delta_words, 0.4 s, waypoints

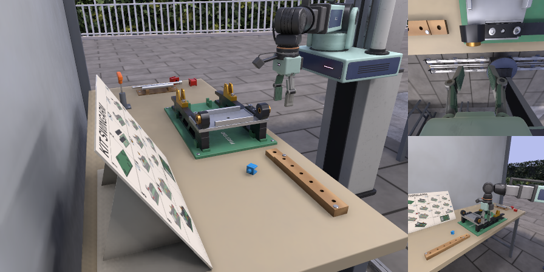R 238 302 900, 0 100 0, -32 0 95, 51. Base. Camera 1237, -1 43 91, 100 3 0

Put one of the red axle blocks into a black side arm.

R left 12 up 52 away 79 ccw 12 B500500500
